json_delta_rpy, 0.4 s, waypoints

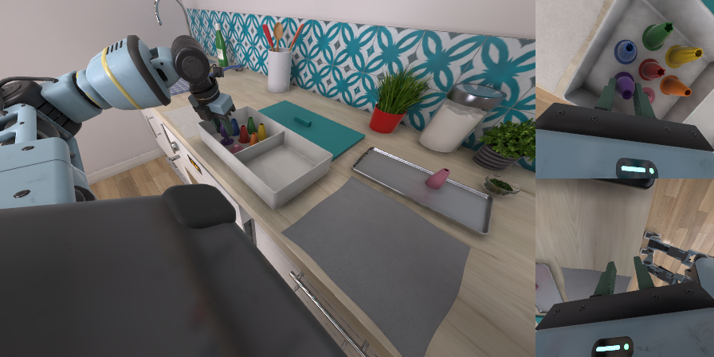R 371 -212 1058, 0 -1 -100, -93 -37 0, 32. L 410 529 949, 27 10 -96, 36 -93 0, 30. Base. Head 49 46. Camera 188 61 1244, 45 53 -72, 76 -65 0

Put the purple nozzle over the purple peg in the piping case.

{"right": {"position": {"x": -0.3, "y": 0.1, "z": 0.1}}, "left": {"position": {"x": 0.6, "y": 0.7, "z": -24.1}, "grip": 0.25}, "base": {"forward": 0.1, "left": 0.2, "turn_left": 0.0}}
